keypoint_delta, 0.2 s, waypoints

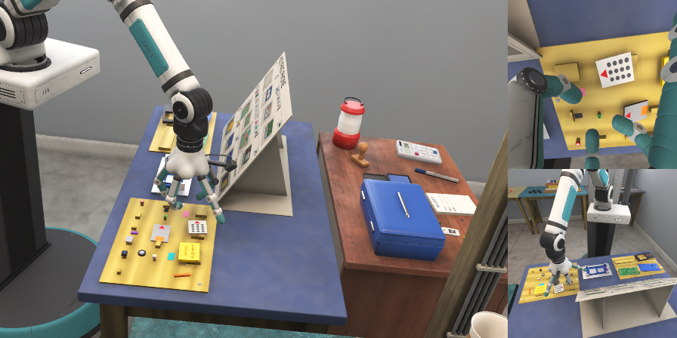R -77 729 1050, 0 100 0, -88 1 -48, 49, tips 0 -32 134, 113 -37 129, 19 27 134, -19 26 134, -113 -37 129. Base. Camera 786, 6 51 86, 99 -12 0

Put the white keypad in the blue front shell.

R519507479506500485494500514t500500500i500500500m500500500r500500500l500500500 B500500500
